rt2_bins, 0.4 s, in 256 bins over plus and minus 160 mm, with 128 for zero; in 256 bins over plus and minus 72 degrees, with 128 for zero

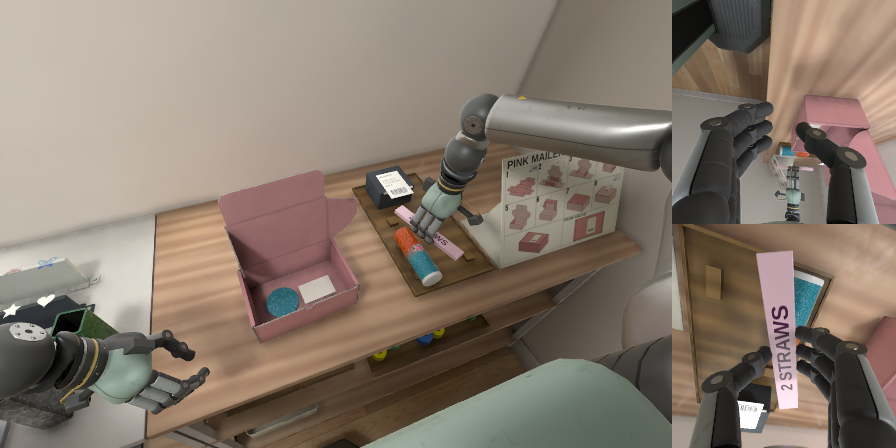R 517 -421 992, 4 5 -100, -35 93 3, 25, tips 0 -23 145, 23 21 147, 0 21 147, -23 21 147. L 363 153 1029, 5 -50 -86, 100 10 0, 26, tips 0 23 145, 23 -21 147, 0 -21 146, -23 -21 147. Base. Head -20 48. Camera 127 -27 1573, 63 -23 -75, -34 -94 0

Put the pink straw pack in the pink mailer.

0 118 176 139 130 133 181 234 128 128 128 128 128 128 128 128 128 128 128 128 129 128 128 128 128 128 203 128 128 128 128 128 128 128 128 128 128 128 128 128 128 128 128 128
